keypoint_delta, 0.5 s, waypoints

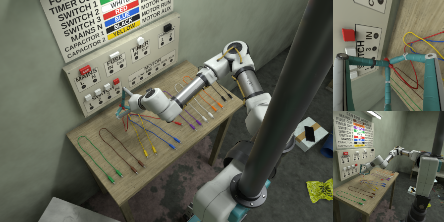R -209 931 723, -61 68 41, 26 66 -71, 6, tips 0 -5 165, 11 4 168, -11 4 168. Base. Camera 1036, 1 80 60, 100 -1 0

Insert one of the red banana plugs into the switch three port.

R470520523491486502488481514t500502499i487496493m512496493 B500500500
